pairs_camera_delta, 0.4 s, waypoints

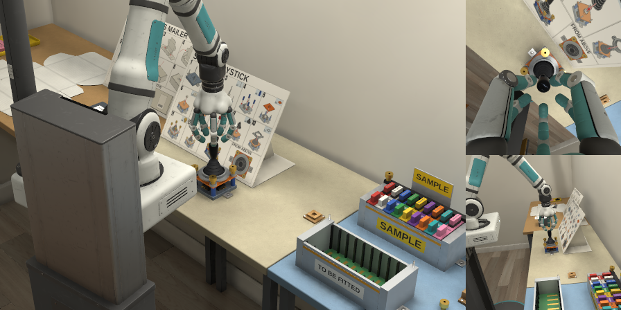R -55 -54 2128, 0 86 52, 63 41 -66, 46, tips 0 -32 147, 29 -10 146, 18 25 147, -18 25 147, -29 -10 147. Base. Camera 2034, 0 -86 -52

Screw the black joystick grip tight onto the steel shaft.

position x=+0 y=-37 z=-23 rotation rx=-0.1 ry=+0.0 rz=+0.0 grip=+28 thumb thumb_x=+0 thumb_y=-14 thumb_z=+0 index index_x=+13 index_y=-4 index_z=+0 middle middle_x=+9 middle_y=+12 middle_z=+0 ring ring_x=-8 ring_y=+12 ring_z=+0 little little_x=-13 little_y=-4 little_z=+0
